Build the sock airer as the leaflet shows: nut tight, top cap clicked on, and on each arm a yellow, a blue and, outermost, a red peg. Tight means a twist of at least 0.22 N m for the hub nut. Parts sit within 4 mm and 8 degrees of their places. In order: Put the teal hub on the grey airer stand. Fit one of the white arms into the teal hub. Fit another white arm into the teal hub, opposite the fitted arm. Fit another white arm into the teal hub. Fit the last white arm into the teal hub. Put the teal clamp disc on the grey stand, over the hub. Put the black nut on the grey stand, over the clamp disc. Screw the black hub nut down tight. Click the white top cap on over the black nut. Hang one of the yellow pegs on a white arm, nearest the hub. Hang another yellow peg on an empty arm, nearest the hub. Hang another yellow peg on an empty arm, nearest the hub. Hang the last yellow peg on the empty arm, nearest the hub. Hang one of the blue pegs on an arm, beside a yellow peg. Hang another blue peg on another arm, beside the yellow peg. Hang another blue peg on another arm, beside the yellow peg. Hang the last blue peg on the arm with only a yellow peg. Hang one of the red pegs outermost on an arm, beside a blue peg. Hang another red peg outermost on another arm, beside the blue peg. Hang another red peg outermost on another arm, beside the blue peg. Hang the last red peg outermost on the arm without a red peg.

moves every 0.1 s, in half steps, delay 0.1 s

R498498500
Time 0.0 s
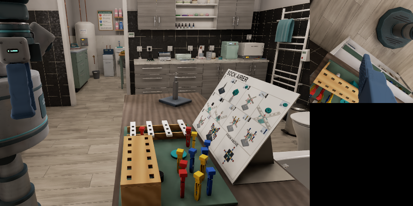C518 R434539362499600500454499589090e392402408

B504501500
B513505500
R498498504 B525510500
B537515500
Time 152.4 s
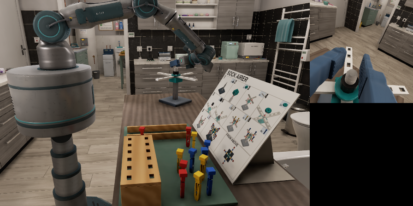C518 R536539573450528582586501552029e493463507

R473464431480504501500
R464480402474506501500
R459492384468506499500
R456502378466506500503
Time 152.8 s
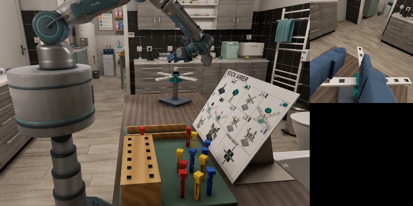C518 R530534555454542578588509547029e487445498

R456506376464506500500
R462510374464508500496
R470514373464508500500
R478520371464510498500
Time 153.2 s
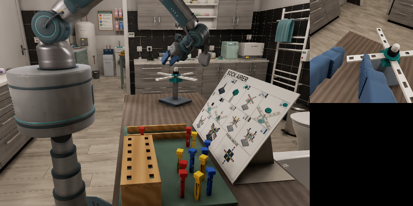C518 R523536529459560569591519537032e480432487

R486526370464510498500
R496532370464512498500
R506536372464512496500
R512542373466514496500
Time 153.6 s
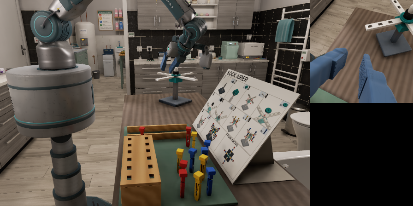C518 R522543502467576556594524523027e475428477

R518544377466514496500
R522548377468514493500
R526548377468514491500
R526548377468516491500
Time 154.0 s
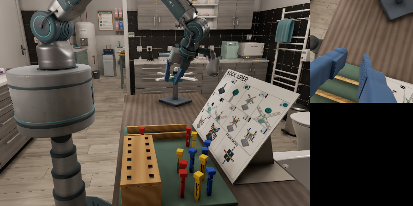C518 R527552477475587542597524508027e476431468

R526546377468516491500
R524548377470518491500
R526546375469518489500
R526546375469518489500
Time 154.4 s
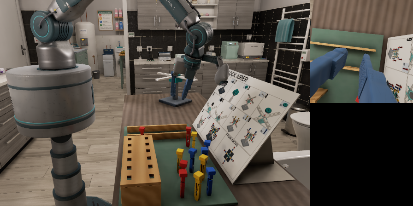C518 R533562451485595525598518491027e477436460

R526546377469518487500
R527546381471518487500
R525542385473516487500
R522534403477514487500
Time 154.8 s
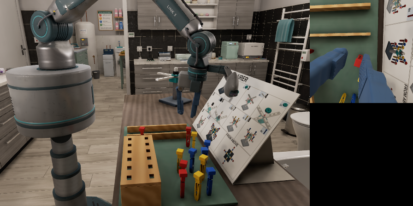C518 R539572426494599509597508477027e478444451

R515526429482510491500
R508514458488506495500
R503504482
hold
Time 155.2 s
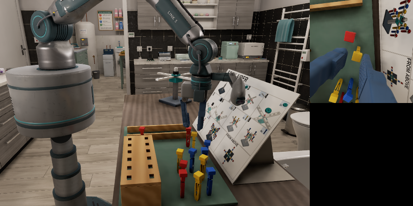C518 R541576416499600501596501471027e478447448

hold
hold
hold
R496514502500498498500
R496532502500494498500
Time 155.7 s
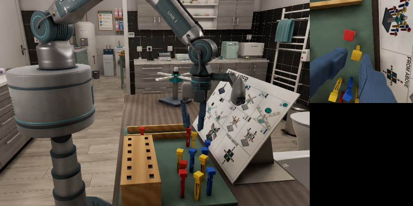C518 R541576416499600500596501472027e478448448

R496540500
R498532500
R498522500
R498524502
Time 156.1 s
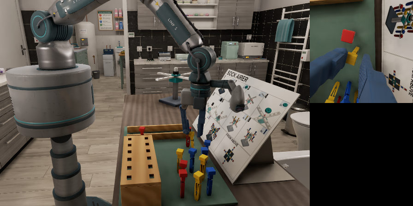C518 R541582416499600500597501474027e480452447

hold
R502522500498500496473
hold
hold
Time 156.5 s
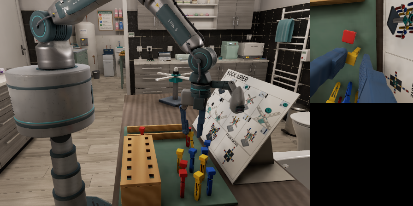C518 R541582416498600500597502474022e480453447

R498522502
hold
hold
hold
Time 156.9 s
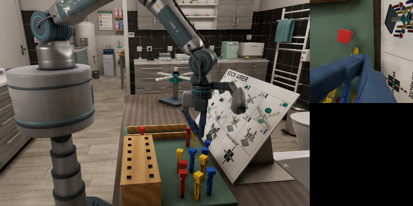C518 R542583415500600500597500474000e480453447

hold
R492510502
R492496502
R492480502
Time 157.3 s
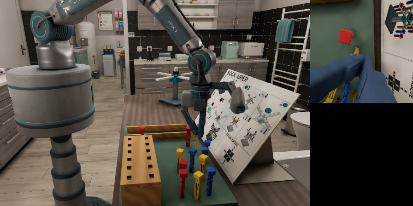C518 R541583415500600500597500474000e480452447

R496464502500500500500
R496454502
R496468502
hold
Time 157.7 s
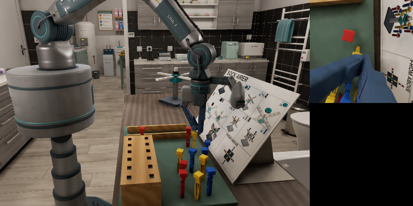C518 R541577416500600500597500474000e478447448

hold
hold
hold
hold
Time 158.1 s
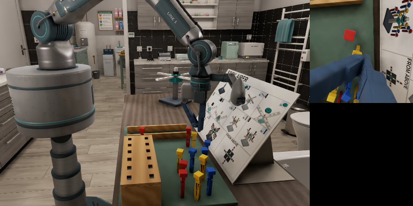C518 R541576416500600500597500474000e478447448

hold
hold
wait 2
R498484502
R498474500500500500527
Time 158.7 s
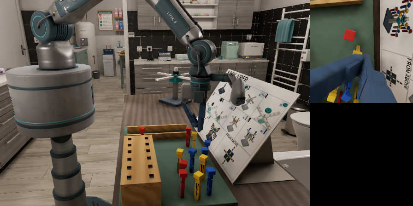C518 R541576416500600500597500474000e478447448

R498478500
R496494500
R498508500
R498516500
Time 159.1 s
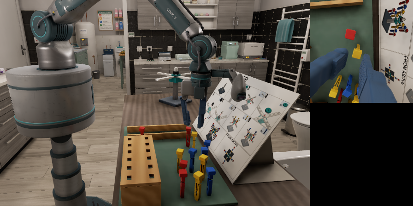C518 R541574416500600500597500474027e477446449

hold
R496502502
hold
hold
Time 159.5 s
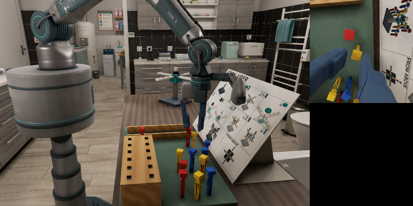C518 R541576416499600500597501474027e478447448

R498514500500498500500
R498530500500496500500
R498540500500496500500
R498532500
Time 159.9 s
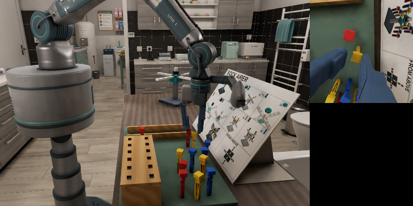C518 R541580416499600500597501476027e479451448

R496522502
R496510502
hold
hold
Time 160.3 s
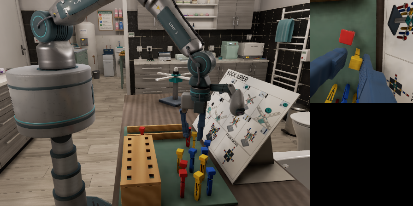C518 R541585416499600500597501476027e480453447

R498498500500500498473
hold
R498496500500500500500
hold
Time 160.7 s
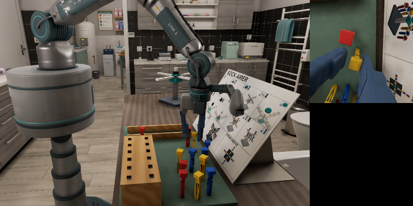C518 R541585416500600500597500476019e480453447

hold
R496498502
hold
hold
R498494500
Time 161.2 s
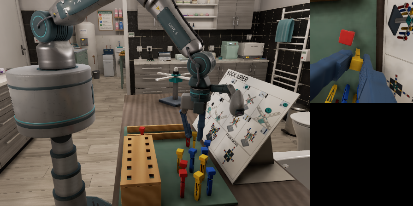C518 R541585416500600500597500476018e480453447

R498480500
R498464500
R496454502
R496456502
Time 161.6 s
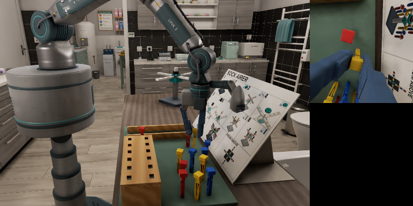C518 R541579416500600500597500476018e479449448

R498472502
R498488500
hold
hold
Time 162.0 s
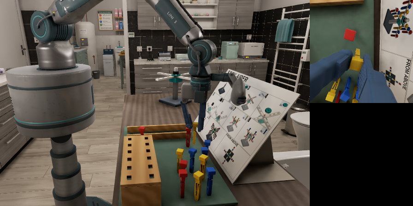C518 R541576416500600500597500476018e478448448

R501490520500496500500
R508480544500492500500
R517468575500486500500
R524462595500482500500
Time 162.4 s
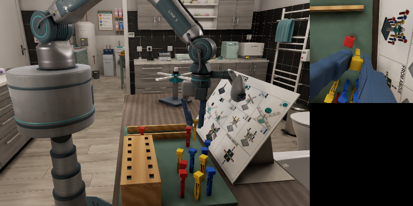C518 R543573424500600500598500482018e479444453

R527458609500478500500
R529454613502478500500
R527454615502478500500
R527454615502478500500
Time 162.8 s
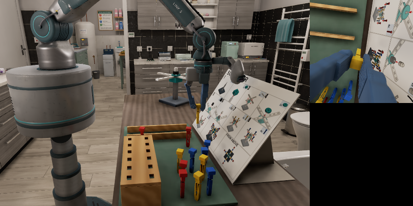C518 R549565447500600500600500497017e480438467

R527454615502478498500
R529454615502478498500
R527454617502478500500
R527456617502478500500
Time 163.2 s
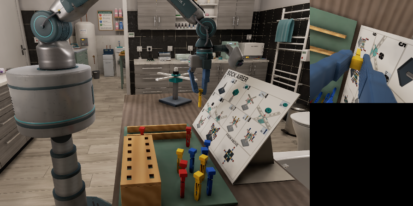C518 R556556471500600500599500513017e480433480

R525456617502476500500
R523458617502476500500
R517460619500476498500
R510466622500478498500
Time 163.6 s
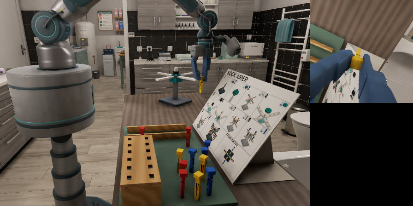C518 R561548495500600500595500530017e480432493

R498470624502476498500
R492474625502476500500
R484480623502476500500
R476486623500476500500
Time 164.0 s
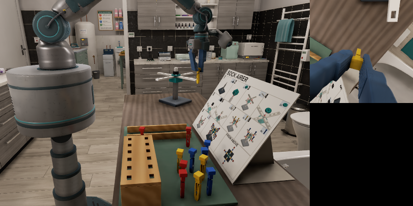C518 R560543521501600500589500546017e478431506

R468492624502476498500
R461494622502478500500
R461496614502478500500
R465496604500480500500
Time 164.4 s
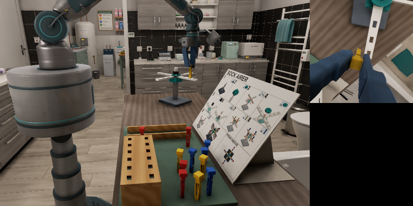C518 R553542546501600500580499560017e474430518

R472498581500484500500
R478498555502490500500
R489498525
hold
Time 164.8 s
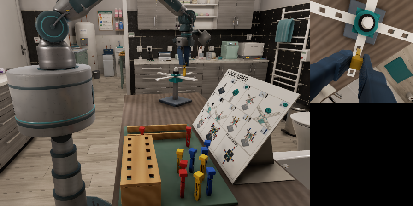C518 R549542558501600500575499567017e472431524

R498496498500500500500
hold
R498498500
hold
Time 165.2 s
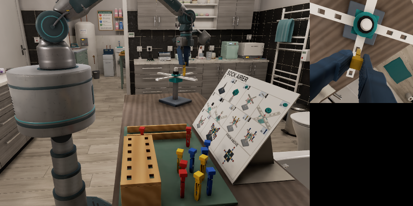C518 R549542558501600500575499567017e472431524

R500504498498500502500
R500512496496502504500
R500522496
R498528496
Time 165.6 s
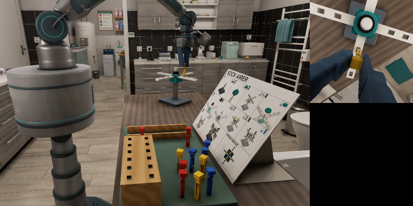C518 R550545558499600498575502566017e473434525

R498544498500500500500
R498558500
R498556500
R498538498
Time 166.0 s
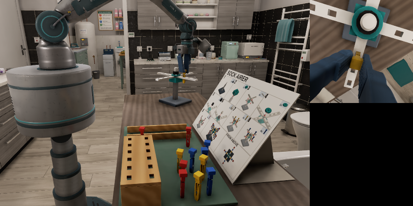C518 R550556558498600498575503566017e477439526

R498516498
hold
hold
R498498500500500500515
R498498500500500500508
